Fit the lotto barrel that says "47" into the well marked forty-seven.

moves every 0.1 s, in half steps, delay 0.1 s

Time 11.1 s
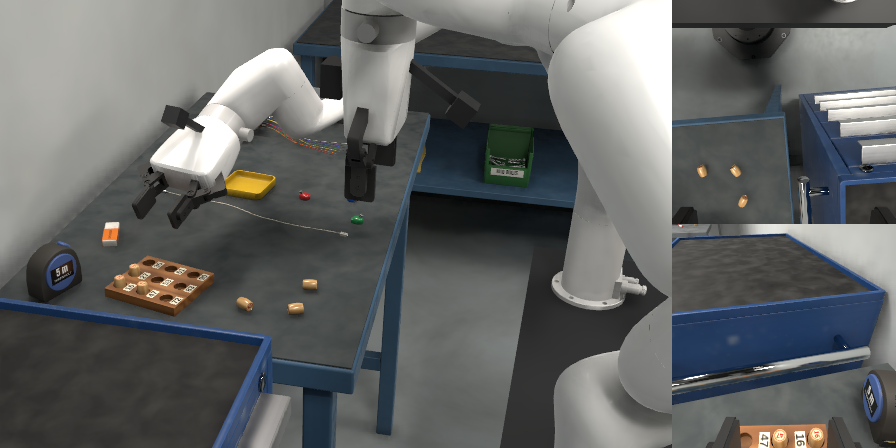C528 R443634511461537416409500542050e566575563 L513598462500600500473500404089e577561383

hold
hold
hold
hold
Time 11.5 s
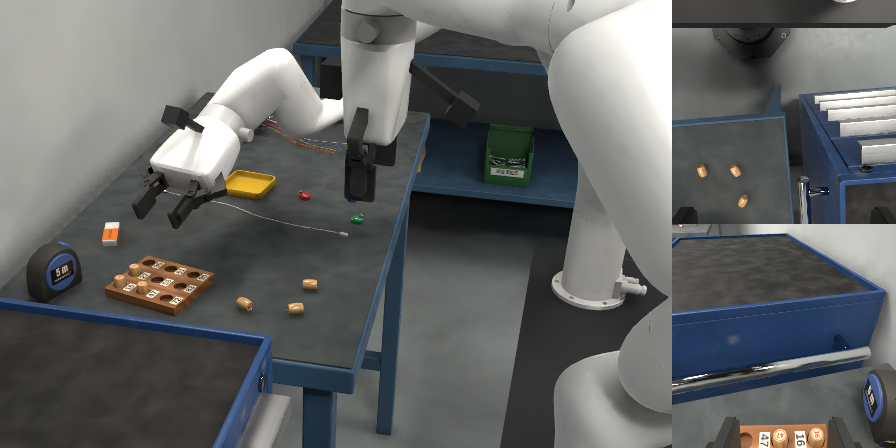C528 R443634511461537416409500542050e566575563 L513598462500600500473500404089e577561382

done
